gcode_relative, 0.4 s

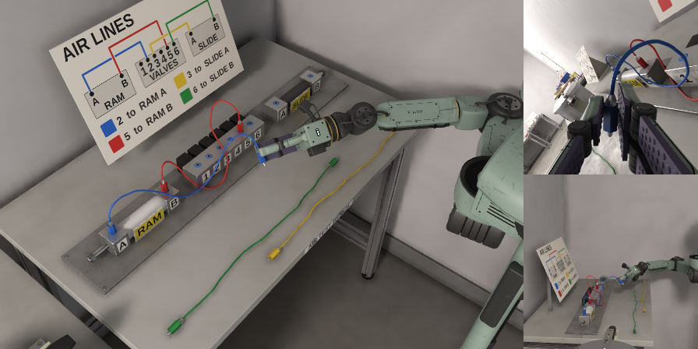R 684 154 963, 41 91 -7, 57 -31 -76, 13. Base. Camera 43 858 1879, 47 -51 -72, -73 -68 0

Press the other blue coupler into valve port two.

G91 G1 X29.5 Y12.6 Z-1.2 A-0.2 B-6.7 C-16.7 S0.3
